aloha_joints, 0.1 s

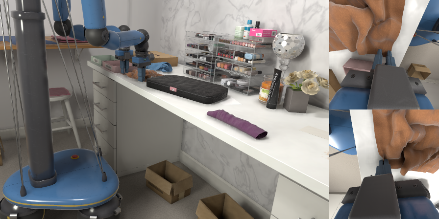R joints -27 0 93 0 -90 -81, 406 -50 763, 4 1 -100, 95 31 4, 2. L joints -14 -7 101 -1 -92 -76, 392 139 769, 3 0 -100, -100 0 -3, 15. Torso joints 707. Base. Camera -310 -1421 1126, 51 80 -32, 85 -52 6
[-0.247, -0.115, 1.756, -0.011, -1.612, -1.324, 0.16, -0.473, 0.001, 1.617, -0.006, -1.578, -1.415, 0.02, 0.707, 0.000, 0.000, 0.000]

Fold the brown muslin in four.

[-0.245, -0.106, 1.750, -0.011, -1.615, -1.326, 0.30, -0.472, 0.002, 1.610, -0.006, -1.573, -1.416, 0.04, 0.707, 0.000, 0.000, 0.000]
